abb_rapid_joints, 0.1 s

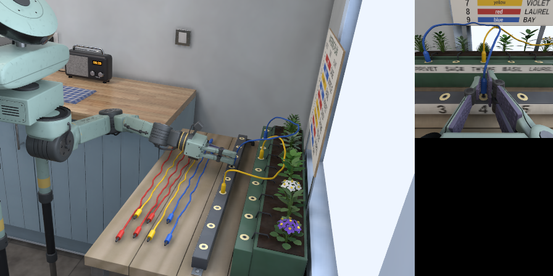R joints -86 82 80 133 -23 -48 115, 797 107 74, 99 -6 -13, -6 -100 0, 12. Torso joints 573. Base. Camera 849 -1045 628, -11 91 -40, 98 16 10
MoveAbsJ [-85.5,82.1,80.4,133.0,-23.3,-47.8,114.6], vmax, fine, tool0;
g_MoveTo 11.7;
Set_torso [573.3];
Set_base [0.0,0.0,0.0];

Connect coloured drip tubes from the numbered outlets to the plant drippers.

MoveAbsJ [-86.1,81.5,81.5,133.5,-23.2,-47.8,114.7], vmax, fine, tool0;
g_MoveTo 0.2;
Set_base [-0.1,0.1,0.0];
